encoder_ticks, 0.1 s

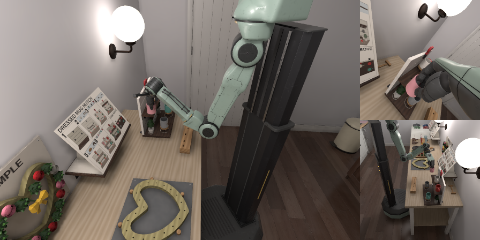R joints 37 10 120 -41 -101 45, 390 -395 285, -1 -16 -99, -19 -97 16, 2, tips 19 46 148, 31 68 150, 8 68 150, -13 51 67. Torso joints 758. Base. Camera 586 603 896, -29 -76 -58, -93 36 -1
2465,2164,3417,1581,894,2564,2,19,46,148,31,68,150,8,68,150,-13,51,67,758,0,0,2048

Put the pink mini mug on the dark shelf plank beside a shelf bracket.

2513,2210,3328,1578,926,2599,0,22,68,140,29,57,146,7,57,145,-13,51,67,758,0,0,2048
